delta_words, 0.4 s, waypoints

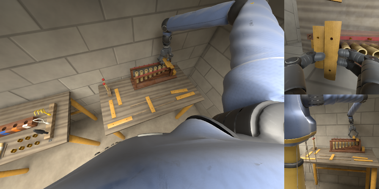R 247 691 837, 16 99 6, -93 16 -34, 32, tips 0 -29 159, 15 25 160, -15 26 160. Base. Head -16 58. Camera 928, 0 85 52, 100 0 0

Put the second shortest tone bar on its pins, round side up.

R right 2 down 11 away 3 tipaway 0 close 15t500513492i500492497m500493498 B500500500
